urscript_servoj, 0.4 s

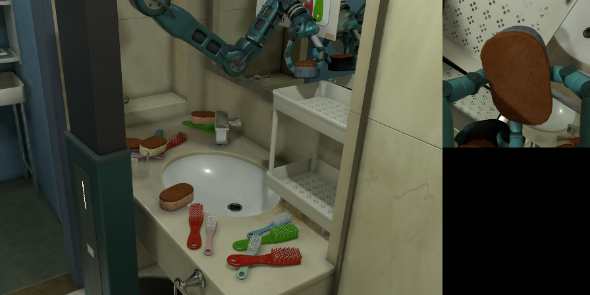R joints 15 46 101 -61 -111 -135, 519 -248 445, 9 -30 -95, 16 95 -28, 80, tips 0 -44 152, 44 25 153, -43 25 152. Torso joints 823. Base. Camera -634 -1218 855, 57 70 -43, 78 -62 3
servoj([0.2568, 0.8028, 1.7560, -1.0648, -1.9385, -2.3624])
rq_move(118)
set_thumb([0.000, -0.044, 0.152])
set_index([0.044, 0.025, 0.153])
set_middle([-0.043, 0.025, 0.152])
set_torso([0.823])
set_base([0.000, 0.000, 0.0000])

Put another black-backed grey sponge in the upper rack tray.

servoj([0.4075, 0.8839, 1.6213, -1.0462, -1.9368, -2.2248])
rq_move(148)
set_thumb([0.000, -0.039, 0.151])
set_index([0.036, 0.021, 0.152])
set_middle([-0.036, 0.020, 0.152])
set_base([0.000, 0.000, -0.0001])
